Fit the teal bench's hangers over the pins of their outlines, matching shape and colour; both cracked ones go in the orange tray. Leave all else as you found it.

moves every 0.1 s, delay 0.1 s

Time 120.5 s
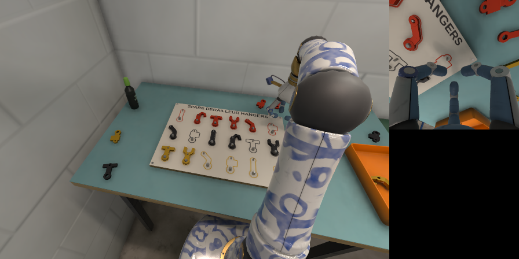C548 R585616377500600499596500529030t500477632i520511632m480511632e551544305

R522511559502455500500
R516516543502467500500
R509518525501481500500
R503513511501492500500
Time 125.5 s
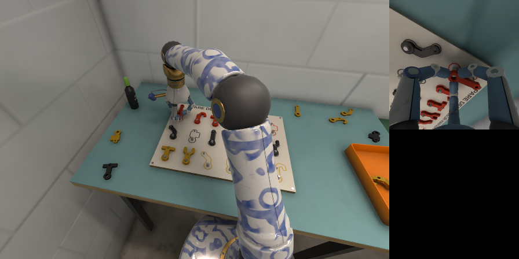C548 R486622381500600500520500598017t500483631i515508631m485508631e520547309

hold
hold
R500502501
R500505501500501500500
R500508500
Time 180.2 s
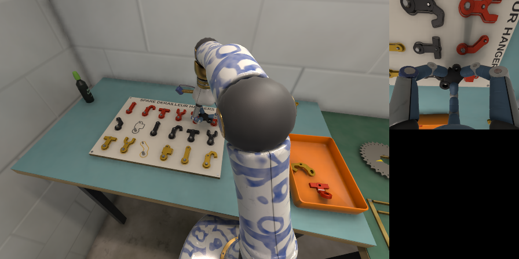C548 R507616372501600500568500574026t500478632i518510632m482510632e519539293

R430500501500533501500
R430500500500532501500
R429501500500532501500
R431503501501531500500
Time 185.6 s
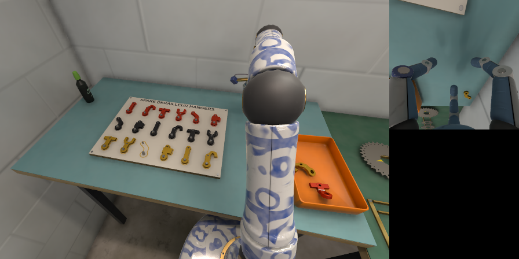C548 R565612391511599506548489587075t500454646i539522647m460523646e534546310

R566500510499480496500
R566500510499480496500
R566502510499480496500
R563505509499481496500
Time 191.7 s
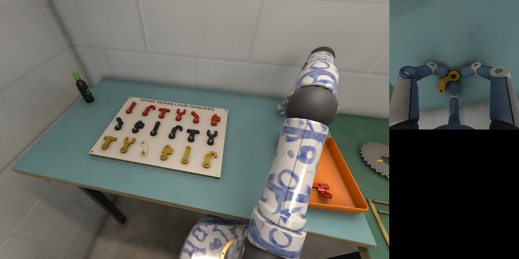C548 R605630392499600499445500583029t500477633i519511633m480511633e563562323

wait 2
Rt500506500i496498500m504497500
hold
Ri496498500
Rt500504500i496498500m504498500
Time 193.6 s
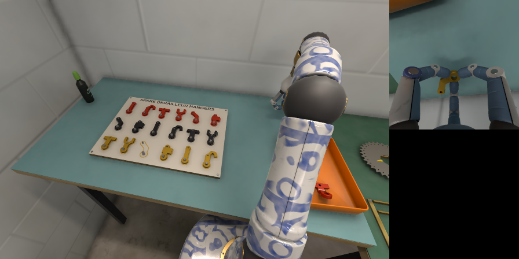C548 R588617385500600500433500574017t500483631i514508631m485509631e553549312

R438499477499484500500
R437499477499484500500
R438499478499484500500
R439499478499484501500
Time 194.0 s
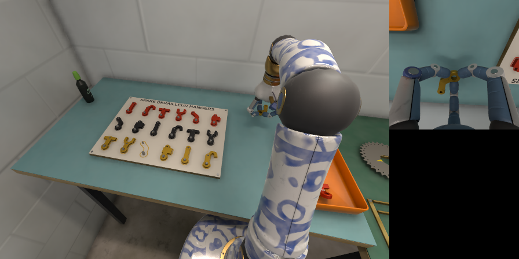C548 R561616376501600500417500556017t500483631i514508631m485509631e542539298

R438499478499484501500
R438500478500485501500
R436500477500484501500
R438499477499484501500
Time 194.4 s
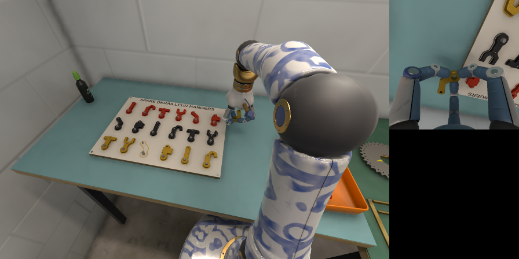C548 R535616366501600501407500536017t500483631i514508631m485509631e537535287

R438499478499484500500i489493492m512492491
R438500478499485500500
R438500478500485501500
R437500477500484501500
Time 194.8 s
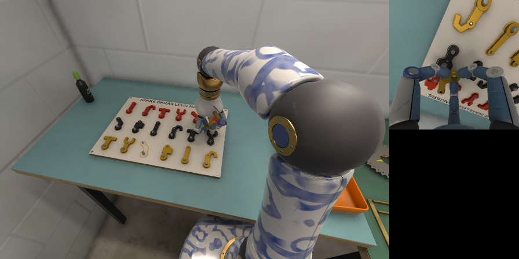C548 R510616357501600500401501514017t500483631i514508631m485508631e533533282

R438500478499484501500
R437500478499484501500
R437501477500484501500
R440503477500485501500
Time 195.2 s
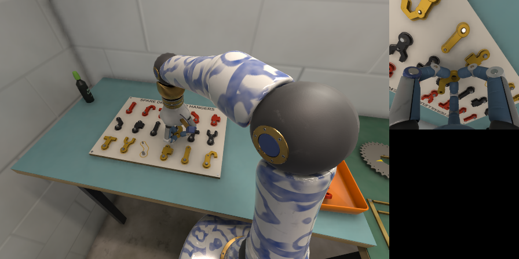C548 R483616348501600500400501491017t500483631i514508631m485508631e527534283

R445506479499486501500
R457510485499489501500
R471513490500492501500
R487512495
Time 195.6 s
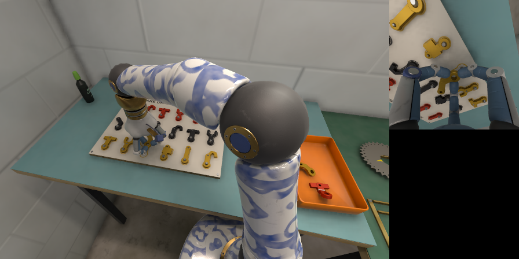C548 R461619339501600500404501471017t500483631i514508631m485508631e520537288

R496508498
Rm512491491
R500501501
Re497500497
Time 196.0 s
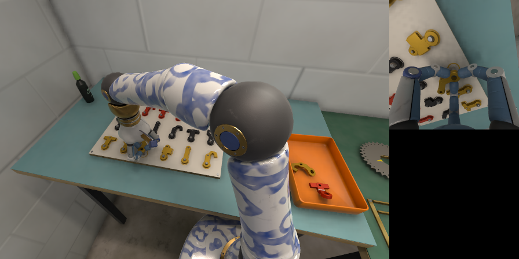C548 R457622338500600500405500468017t500483632i514508631m485508631e518538289

hold
hold
hold
R501502500500499500500
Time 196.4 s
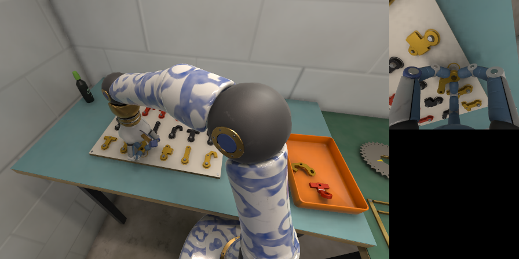C548 R457622338500600500405500468017t500483632i514508631m485508631e517538289

R501505499500498500500
R500507499
R500509500
R500509500
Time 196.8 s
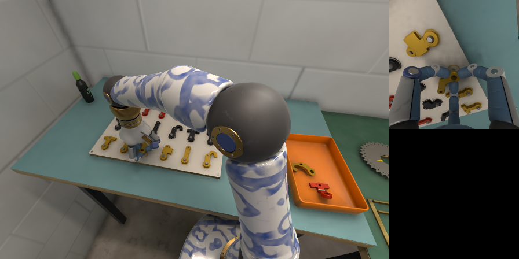C548 R457625338500600500406500467017t500483632i514508631m485508631e517538289

R500509500
hold
hold
R501500500
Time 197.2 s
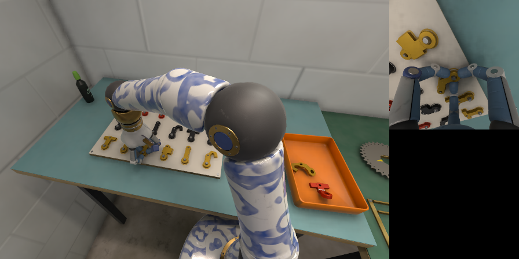C548 R457627338500600500406500467017t500483632i514508631m485508631e516538290

hold
Rt500507496i492495495m509493494
R500499500t500502498i497498498m503497498
Rt500499500i501500500m499500500
R500498500t500499500i501501500m499501500
R500497500t500498500i502501500m499501500
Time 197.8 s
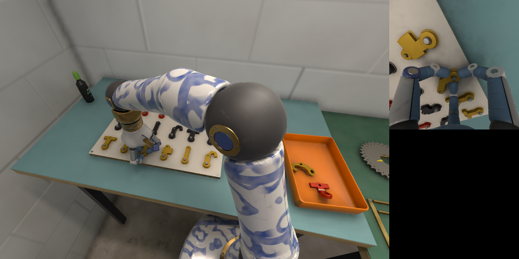C548 R457627338500600500406500467019t500482632i515508632m484508632e516538290

R500491500t500498500i502501500m498501500
R500483500t500497500i503502500m497502500
R502466500i502501500
R505450500t500498500i502501500m499501500
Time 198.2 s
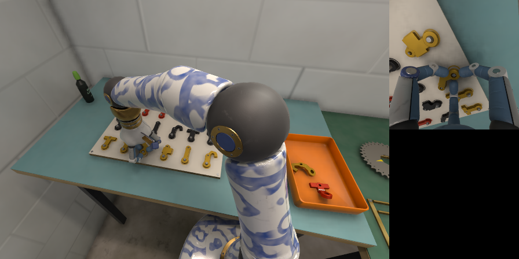C548 R457624338500600500406500467024t500480632i517509632m482510632e517538289

R512440502500501500500i501501500
R522438504500503500500i501501501
R535451506500505499500t500499501i501501501m500501501
R547466507500506499500
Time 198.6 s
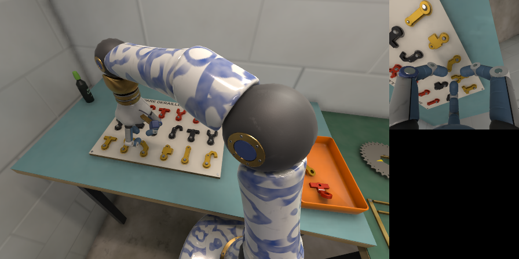C548 R462601339500600501405500469028t500478632i519510632m481511632e522535284

R556483508499506499500
R559494509499507500500
R547499507500506499500
R532500505500504499500
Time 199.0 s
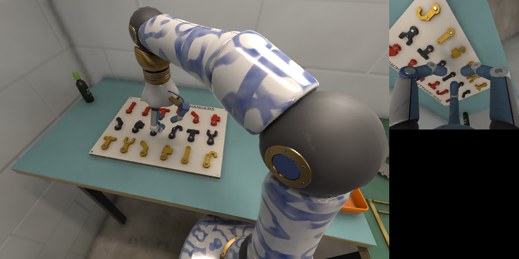C548 R483592342500600500403500477029t500477633i519511633m481512633e530532276

R515500502
hold
hold
hold
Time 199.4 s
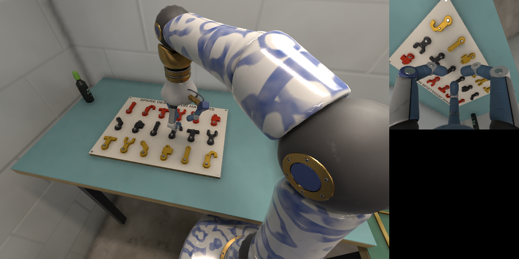C548 R492592343500600500402500481029t500477633i519511633m481512633e532531273

hold
hold
hold
hold
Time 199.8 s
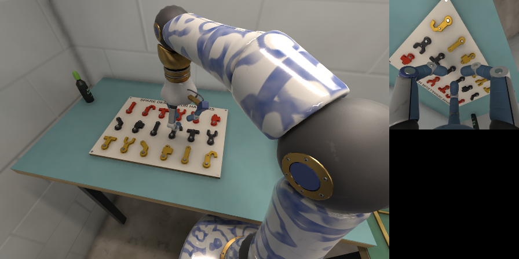C548 R492592343500600500402500481029t500477633i519511633m481512633e532532273

hold
hold
hold
hold
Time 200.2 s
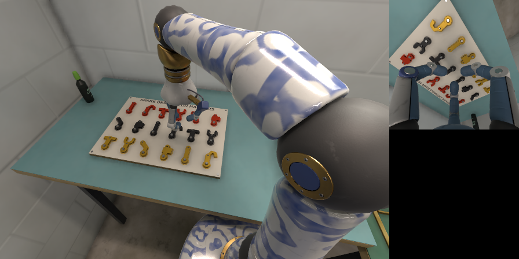C548 R492592343500600500402500481029t500477633i519511633m481512633e532532273

done
